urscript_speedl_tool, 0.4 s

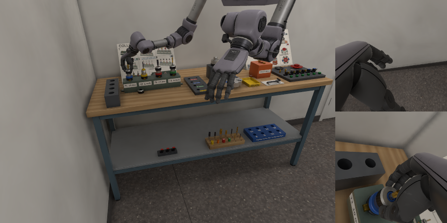R -279 392 1264, -1 100 -1, -82 0 57, 35, tips 15 22 124, 23 71 125, 5 72 125, -12 41 57, -27 39 53. L 162 272 594, 0 100 0, 75 0 66, 96, tips 15 12 123, 26 -105 124, 5 -106 125, -16 -106 122, -40 -102 103. Base. Camera 1357, -2 49 87, 100 5 0

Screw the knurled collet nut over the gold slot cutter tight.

speedl(in_tool([0.002, 0.003, 0.000, 0.00, 0.00, 1.30]), a=5) # right
rq_move(202) # right
set_thumb([0.000, 0.000, 0.000]) # right
set_index([0.000, 0.000, 0.000]) # right
set_middle([0.000, 0.000, 0.000]) # right
set_ring([0.000, 0.000, 0.000]) # right
set_little([0.000, 0.002, -0.004]) # right
speedl(in_tool([0.000, 0.000, 0.000, 0.00, 0.00, 0.00]), a=5) # left
rq_move(0) # left
set_thumb([0.000, 0.000, 0.000]) # left
set_index([0.000, 0.000, 0.000]) # left
set_middle([0.000, 0.000, 0.000]) # left
set_ring([0.000, 0.000, 0.000]) # left
set_little([0.000, 0.000, 0.000]) # left
set_base([0.000, 0.000, 0.000])
